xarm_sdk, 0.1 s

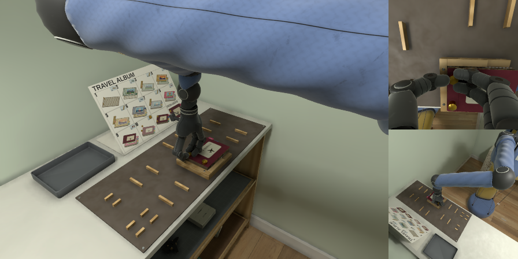R 594 -704 42, 1 1 -100, -38 -93 -1, 6, tips 0 -18 158, 15 9 159, -15 10 160. Base. Camera 358 16 633, 24 -81 -53, -96 -29 0
arm.set_servo_cartesian([593.6, -704.4, 42.0, -179.6, -0.3, -22.1])
arm.set_gripper_position(33)
arm.move_thumb(0.0, -18.4, 158.0)
arm.move_index(15.2, 9.4, 159.4)
arm.move_middle(-15.2, 10.5, 160.4)
base.move(0.0, 0.0, 0.0)

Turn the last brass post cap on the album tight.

arm.set_servo_cartesian([595.3, -704.7, 42.2, -179.6, -0.2, -43.1])
arm.set_gripper_position(0)
arm.move_thumb(0.0, -12.8, 155.3)
arm.move_index(15.2, 6.0, 158.1)
arm.move_middle(-15.2, 3.7, 157.4)
